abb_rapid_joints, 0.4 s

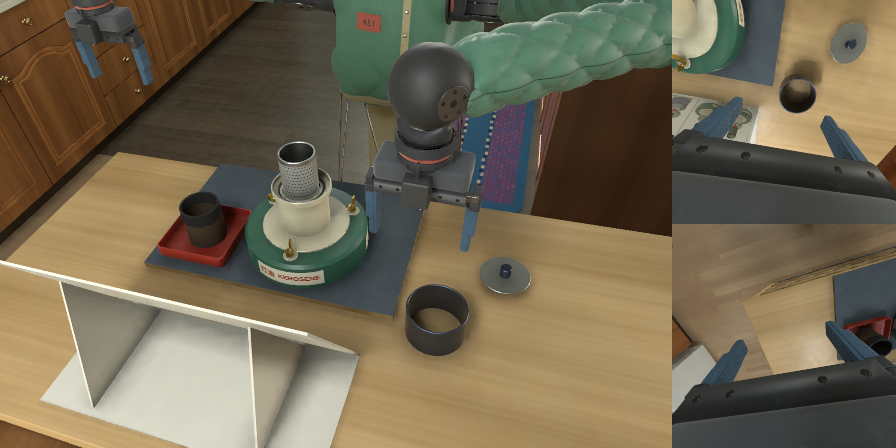R joints 124 66 -105 114 -71 99 -133, 653 -386 224, 0 0 -100, 0 100 0, 110. L joints 110 40 -101 85 -75 93 -137, 879 246 187, 0 0 -100, 0 100 0, 110. Torso joints 515. Camera 1367 336 663, -67 -29 -68, -34 94 -6
T_ROB_R: MoveAbsJ [124.2,66.2,-105.5,113.9,-71.5,98.9,-132.6], vmax, fine, tool0;
T_ROB_R: g_MoveTo 110.0;
T_ROB_L: MoveAbsJ [110.2,40.2,-100.7,84.6,-75.1,93.5,-136.6], vmax, fine, tool0;
T_ROB_L: g_MoveTo 110.0;
Set_torso [515.3];

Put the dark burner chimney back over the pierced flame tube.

T_ROB_R: MoveAbsJ [124.2,66.2,-105.4,113.9,-71.4,99.0,-132.7], vmax, fine, tool0;
T_ROB_L: MoveAbsJ [105.4,42.4,-102.2,84.3,-78.9,89.1,-139.4], vmax, fine, tool0;
